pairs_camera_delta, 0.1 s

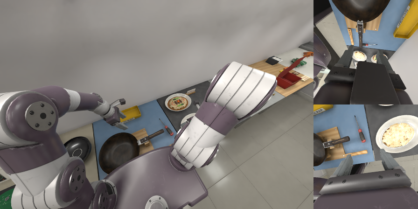R 202 120 657, -21 37 90, 91 -25 32, 82. L -193 105 620, 36 52 78, -31 -72 62, 70. Base. Camera 886, 0 -61 -79

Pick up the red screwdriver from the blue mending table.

R: position x=-8 y=-2 z=+8 rotation rx=+0.4 ry=-5.7 rz=-11.4 grip=-11 | L: position x=+5 y=+0 z=-1 rotation rx=+5.5 ry=+8.2 rz=+5.7 grip=-9
